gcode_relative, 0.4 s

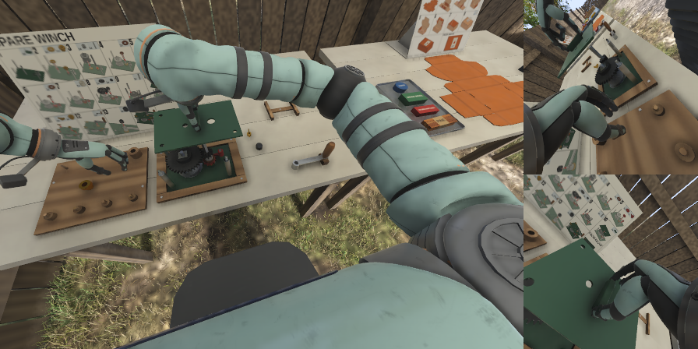R 500 36 184, 0 0 -100, 100 1 0, 35, tips 13 8 105, 13 74 105, 5 38 53. L 472 277 86, 0 0 -100, -27 96 0, 26, tips 13 -20 105, 20 -59 106, 5 -59 106. Base. Camera 130 -19 500, 47 -17 -87, -28 -96 4

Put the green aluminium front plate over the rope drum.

T1 G91 G1 X-17.6 Y31.3 Z-0.1 A0.0 B0.0 C0.0 S19.3
